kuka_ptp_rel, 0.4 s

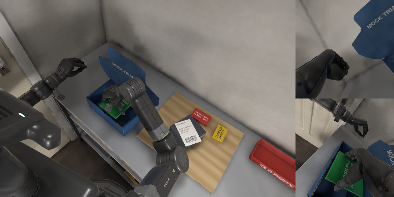R joints 61 11 -47 102 63 -89 -7, 438 62 115, -1 1 -100, 25 97 1, 96, tips 14 -11 123, 21 106 124, 4 105 125, -13 105 122, -28 100 104. L joints 6 49 -6 112 -7 -7 57, 557 310 134, 84 -22 -50, -48 13 -87, 0, tips 13 -43 122, 21 -51 125, 4 -51 126, -12 -51 122, -28 -53 109. Torso joints 237. Base. Camera 56 -260 856, 54 22 -81, 43 -90 4

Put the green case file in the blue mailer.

R: PTP_REL {A1 1.46, A2 -2.87, A3 -0.92, A4 -4.21, A5 -0.90, A6 1.05, A7 -0.73}
R: GRIP(86.7)
L: PTP_REL {A1 0.00, A2 -0.01, A3 -0.02, A4 0.12, A5 -0.02, A6 -0.11, A7 -0.03}
